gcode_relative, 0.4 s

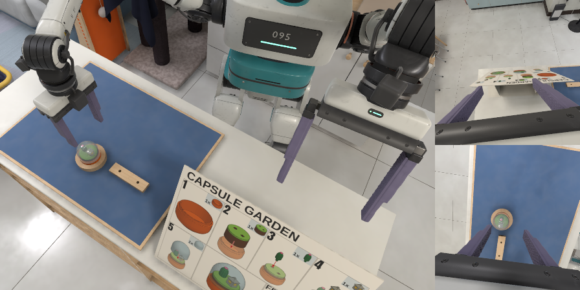R 485 -446 139, 1 0 -100, -94 33 -1, 82. L 636 97 388, 48 -12 -87, -24 -97 0, 128. Base. Camera 864 -54 843, -51 -6 -86, -21 98 6

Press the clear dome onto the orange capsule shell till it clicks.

T1 G91 G1 X-43.9 Y21.4 Z30.0
